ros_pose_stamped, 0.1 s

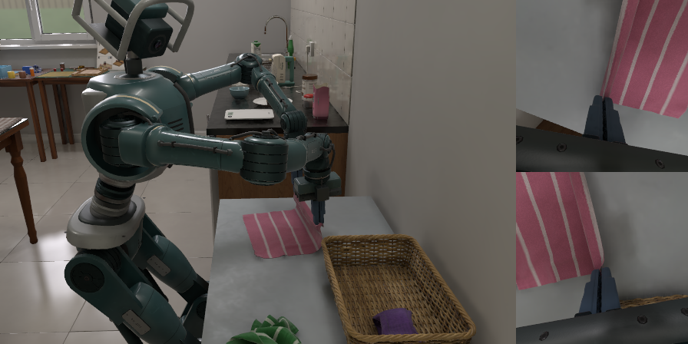R 486 -69 847, 7 7 -99, 98 18 8, 2. L 451 141 845, 7 -5 -100, -98 -18 -6, 2. Base. Camera 318 -1151 1395, 1 93 -36, 100 -1 -1
right_pose: {position: {x: 0.4856, y: -0.0692, z: 0.8471}, orientation: {x: 0.638, y: 0.768, z: 0.051, w: 0.004}}
right_gripper: {position: 0.0023}
left_pose: {position: {x: 0.4509, y: 0.1406, z: 0.8453}, orientation: {x: -0.768, y: 0.638, z: -0.045, w: 0.004}}
left_gripper: {position: 0.0021}
base: {forward: 0.0000, left: 0.0000, turn_left: 0.000}

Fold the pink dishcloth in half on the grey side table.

right_pose: {position: {x: 0.4440, y: -0.0792, z: 0.8590}, orientation: {x: 0.636, y: 0.767, z: 0.079, w: 0.029}}
right_gripper: {position: 0.0056}
left_pose: {position: {x: 0.4093, y: 0.1328, z: 0.8572}, orientation: {x: -0.769, y: 0.635, z: -0.070, w: 0.032}}
left_gripper: {position: 0.0000}
